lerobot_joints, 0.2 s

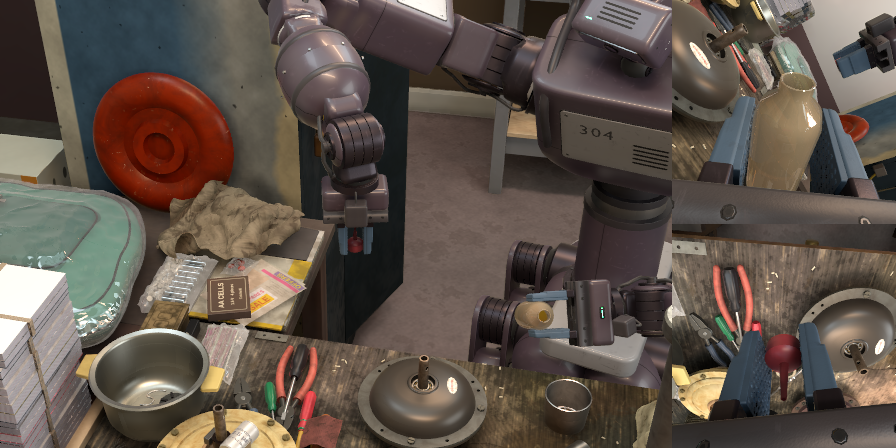R joints -34 128 59 115 108 -71 -160, 590 -306 223, 0 0 -100, -48 88 0, 24. L joints 106 55 -111 131 -53 -55 -2, 553 -26 152, 51 -86 1, -54 -32 78, 41. Torso joints 125. Camera 1664 220 1072, -73 -38 -56, -45 89 -1
{"right_j1.pos": -33.9, "right_j2.pos": 128.0, "right_j3.pos": 58.8, "right_j4.pos": 115.3, "right_j5.pos": 108.3, "right_j6.pos": -71.3, "right_j7.pos": -160.3, "right_grip.pos": 25, "left_j1.pos": 105.6, "left_j2.pos": 54.8, "left_j3.pos": -111.2, "left_j4.pos": 131.3, "left_j5.pos": -53.4, "left_j6.pos": -55.3, "left_j7.pos": -2.1, "left_grip.pos": 44, "t1.pos": 125.1}

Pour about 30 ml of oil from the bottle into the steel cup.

{"right_j1.pos": -34.0, "right_j2.pos": 128.0, "right_j3.pos": 58.7, "right_j4.pos": 115.2, "right_j5.pos": 108.3, "right_j6.pos": -71.2, "right_j7.pos": -160.3, "right_grip.pos": 22, "left_j1.pos": 103.0, "left_j2.pos": 59.0, "left_j3.pos": -111.7, "left_j4.pos": 133.2, "left_j5.pos": -56.2, "left_j6.pos": -55.5, "left_j7.pos": 3.3, "left_grip.pos": 42, "t1.pos": 125.3}
